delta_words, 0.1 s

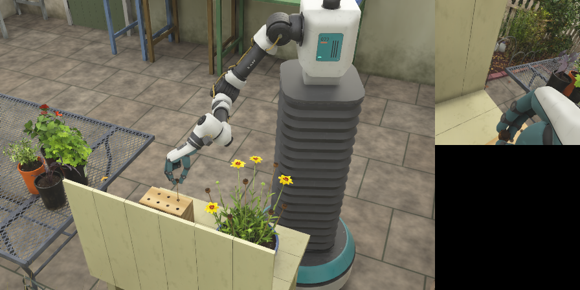R -160 1019 1173, -8 93 -35, -98 -14 -14, 6, tips 15 35 124, 23 56 125, 6 56 125, -10 43 56, -22 42 51. Base. Camera 1269, -1 59 80, 100 2 0

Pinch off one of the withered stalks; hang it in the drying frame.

R down 8 near 8 tipaway 1 tipright 1 close 6t502515494i498491496m500493497r500499500l501499501 B500500500
